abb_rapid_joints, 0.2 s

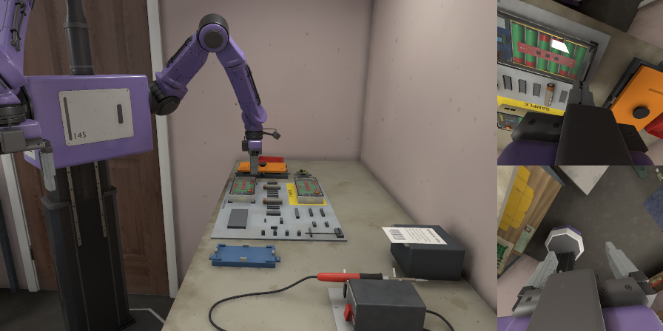R joints 169 -16 -13 121 40 -63 -8, 415 -280 229, 0 0 -100, 0 -100 0, 94. L joints 138 9 -54 127 69 -39 136, 254 512 63, 0 -1 -100, -75 67 0, 5. Torso joints 749. Base. Camera 1125 -410 439, -67 69 -27, 72 70 -1
T_ROB_R: MoveAbsJ [169.2,-16.3,-13.4,121.5,39.8,-62.8,-7.7], vmax, fine, tool0;
T_ROB_R: g_MoveTo 94.0;
T_ROB_L: MoveAbsJ [138.1,8.9,-53.8,127.5,68.6,-39.2,136.0], vmax, fine, tool0;
T_ROB_L: g_MoveTo 4.8;
Set_torso [748.9];
Set_base [0.0,0.0,0.0];

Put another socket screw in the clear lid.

T_ROB_L: MoveAbsJ [138.0,9.5,-53.5,127.4,68.9,-38.5,135.2], vmax, fine, tool0;
T_ROB_L: g_MoveTo 0.0;
